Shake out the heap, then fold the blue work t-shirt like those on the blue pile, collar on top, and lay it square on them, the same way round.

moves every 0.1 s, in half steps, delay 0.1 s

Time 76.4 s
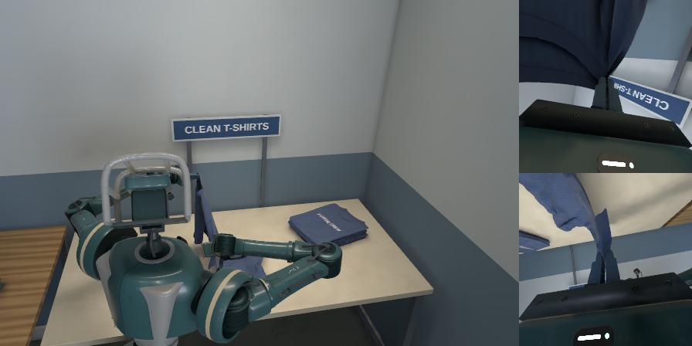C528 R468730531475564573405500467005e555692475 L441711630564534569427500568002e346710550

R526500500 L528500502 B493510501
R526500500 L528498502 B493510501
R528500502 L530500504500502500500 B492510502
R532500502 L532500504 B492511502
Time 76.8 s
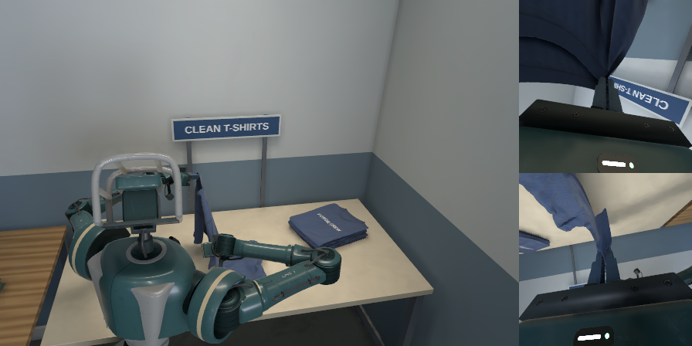C528 R468730531475564572405500467005e554692469 L441711630564534569427500568002e345711552

R532500502500502500500 L534498503 B491512502
R532500502 L534500505 B491513502
R532500502 L534500505 B491513502
R534500503 L536500503 B491513502
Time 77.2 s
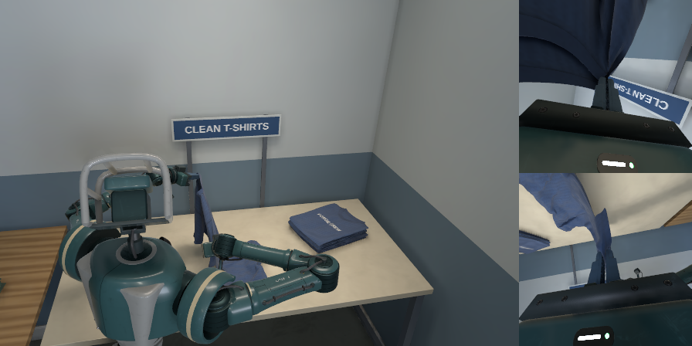C528 R468730531475564573405500468005e551692461 L441711630564534569427500568002e345713553

R536500503 L538500503500502500500 B490513502
R536500501500502500500 L538500503 B490513502
R534498501 L538500505 B490513502
R536500503 L538500505 B490514503
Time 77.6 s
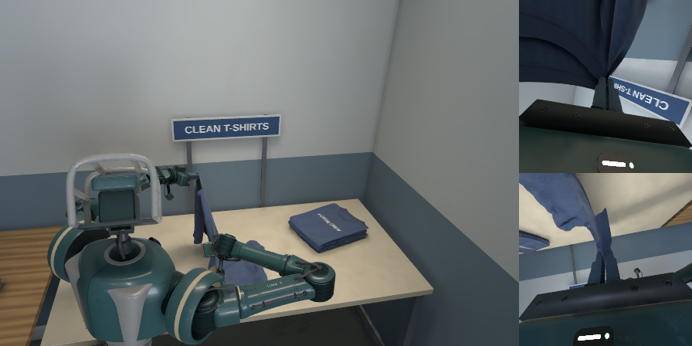C528 R468730530475564573405500468005e547693453 L441711630564534568427500569002e344714555

R538500503 L538500505 B490514503
R538500503500502500500 L538498505 B490514502
R536500503 L540498503500502500500 B490514502
R536500503 L540498503 B490514502
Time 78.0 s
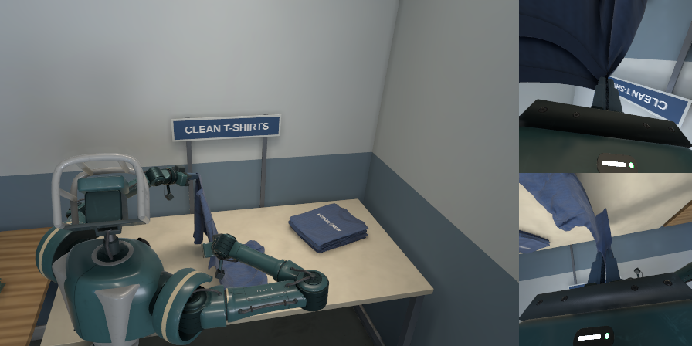C528 R468730531475564573405500468005e541693445 L441711630564534569427500568002e344715556

R536498503 L538500505 B490514502
R536498503498502500500 L538502505 B490513502
R536500503 L538500503 B490513502
R534500503 L536498503 B491513502
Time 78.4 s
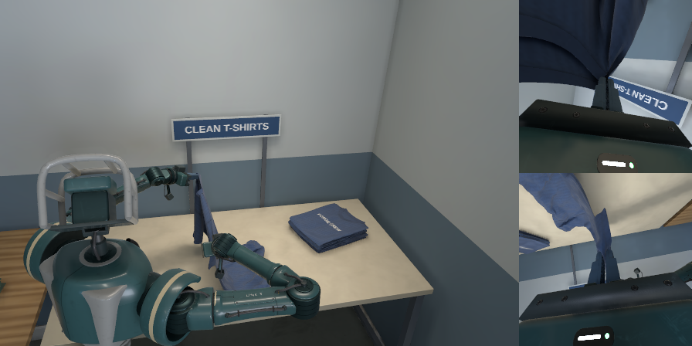C528 R467730531475564572405500467005e535693438 L441711630564534569427500568002e344715556

R534500501500502498500e504494472 L534498505500502500500 B491513502
R532500502 L534500505 B491512502
R532500502 L534500503 B491512502
R530500500 L532500502 B492511502
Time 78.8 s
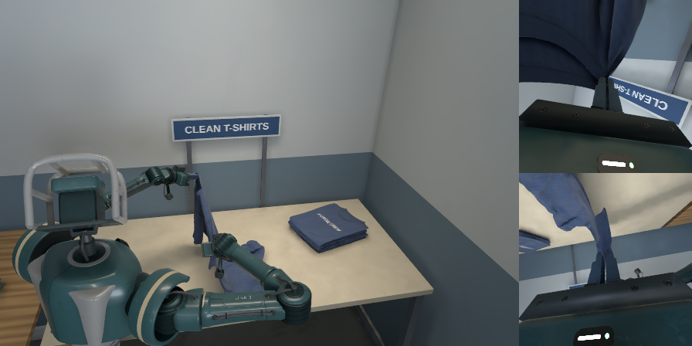C528 R467730531475565572405500468005e529692432 L441711630564534568427500569002e343714556

R530500502 L530500504 B492511502
R526500502500502500500 L528500504 B493510502
R524500500 L528498502 B493510502
R524500502 L526500502 B493509502
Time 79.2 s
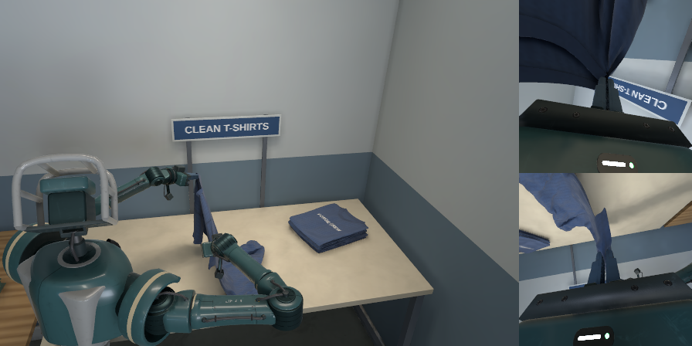C528 R467730531475564572405500468005e523692428 L440711630564534569427500568002e344714555

R522500502 L522500502500502500500 B494508501
R520500500 L520498502 B495507501
R520500502 L520500504 B495507501
R518500501 L518500501 B495507501
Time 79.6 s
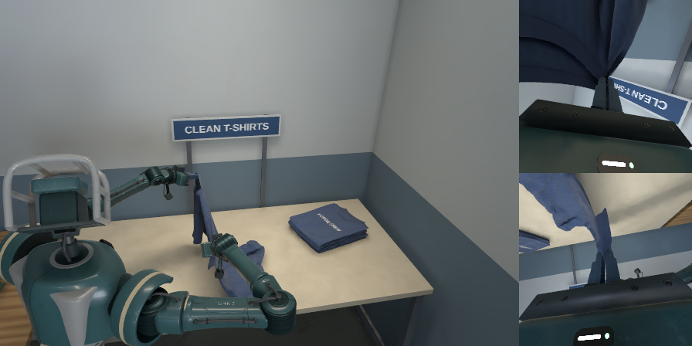C528 R467730531475564572405500467005e519693426 L440711630564534569427500568002e344713554

R514500501 L514500501 B496506501
R510500501 L512500503 B497504501
R510500501500502500500 L512500503e506492500 B497503501
R510500499 L510498501 B498503500
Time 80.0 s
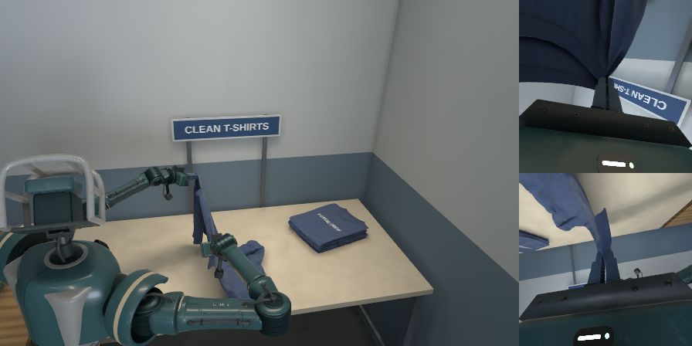C528 R467730531475564572406500467005e516693424 L440711630564534569427500568002e344713553

R506498498 L504498500 B498503500
hold
R502500500
L502500500
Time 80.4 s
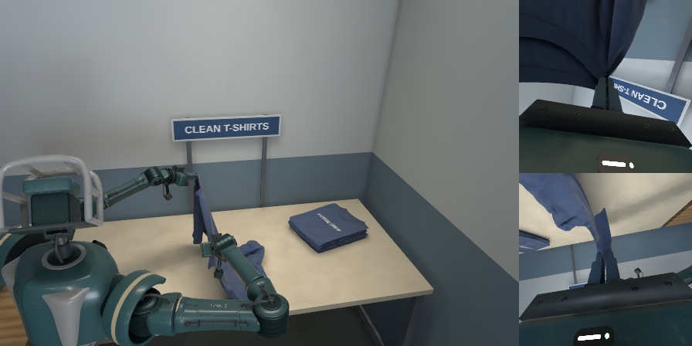C528 R467730531475564573405500468005e514693423 L440711630564534569427500568002e343711553

hold
hold
hold
L500500500
hold
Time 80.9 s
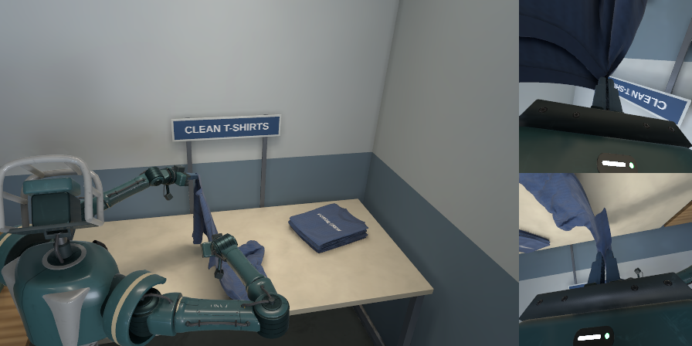C528 R467730531475564573405500468005e514693423 L440711630564534569427500568002e343711553

hold
hold
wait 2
R491498509 L491500509
R483498519 L481498519502500498500
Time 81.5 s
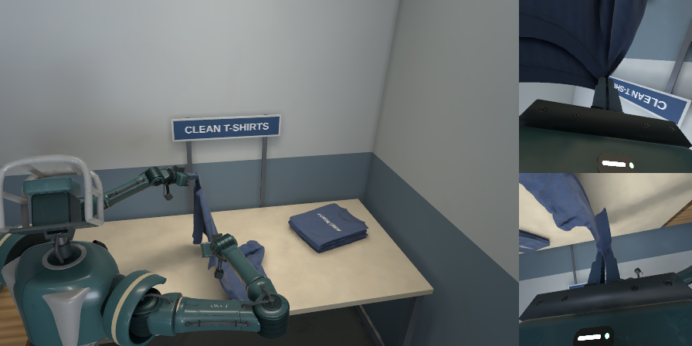C528 R467730531475564573405500468005e514693423 L440711630564534569427500568002e343711553

R470500530498500500500 L468498530502498496500
R461502539 L459500539504498496500
R454502547498500500500 L452500546504498496500
R450500550496500500500 L448500550504498496500
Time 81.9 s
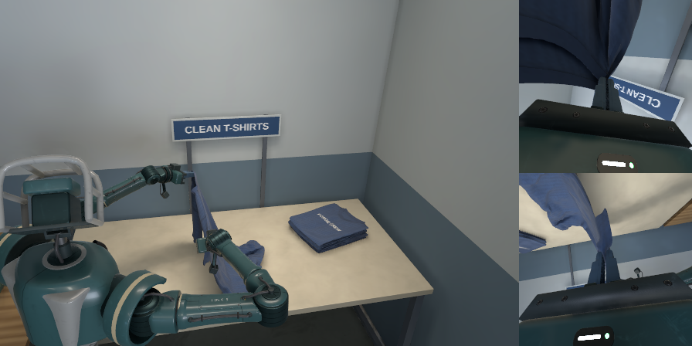C528 R461730537475565572405500467005e514693433 L434711636564532570426500568002e340712553

R448500550 L446498548504498496500
R450500548498502498500 L448498546504498496500
R453500542498502498500e477490568 L451500542504498496500
R453500540496500500500e473488566 L451502538504498496500
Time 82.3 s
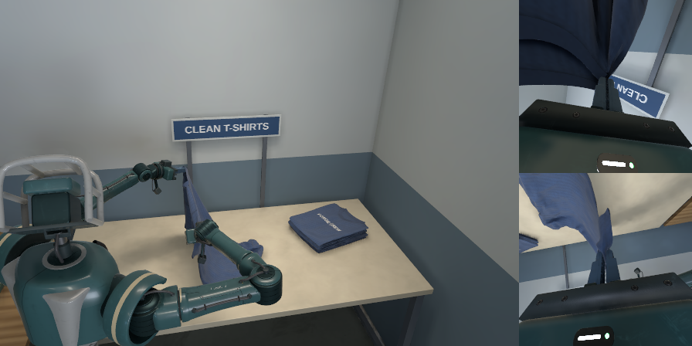C528 R450730548476566571405500468005e511692450 L423711646564528572425500567002e337711554

R455502537496500500500e473492558 L453502534504496496500
R455502531 L453502532504496496500
R460502527498500498500 L456504529504498496500
R462500523 L456502523504498496500
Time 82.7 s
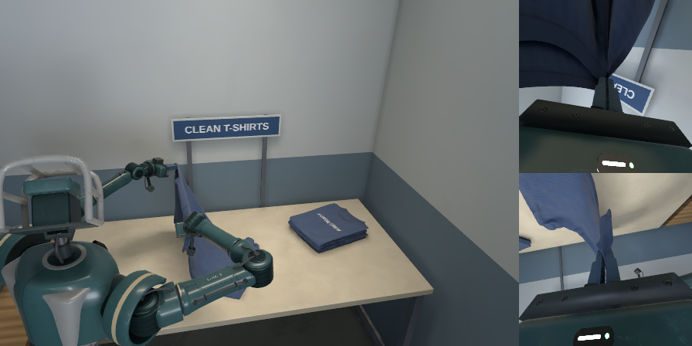C528 R440731556476568569405500468005e505690463 L413712654563524574424500565002e334711554

R463502517498500500500 L459504517506498496500
R463502513496500500500 L461504515506498496500
R465502507 L463504509504498496500
R470502504496502498500 L464506503502498496500e470506496
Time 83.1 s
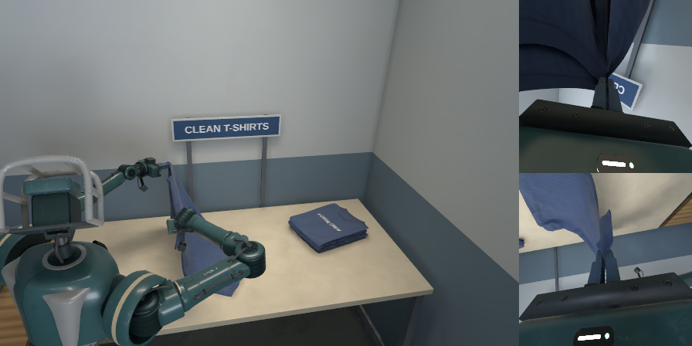C528 R432731560477570568405500468005e500690472 L404713658563520575423499564002e331712553

R470508498 L466510497
R470514494496500500500 L468520494498500502500
R473526492494500500500 L471534492494502506500
R477534492494500498500 L471542492494502506500
